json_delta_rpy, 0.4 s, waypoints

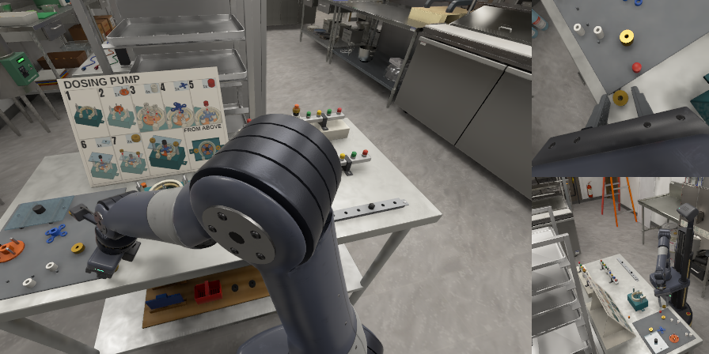R 353 429 25, 14 50 -85, 96 -28 -1, 41. Base. Camera 21 136 543, 71 -17 -69, -23 -97 0

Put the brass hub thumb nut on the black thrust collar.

{"arm": {"position": {"x": 0.1, "y": 0.0, "z": -8.1}, "rotation": {"roll": 0.0, "pitch": -0.1, "yaw": 0.0}}}
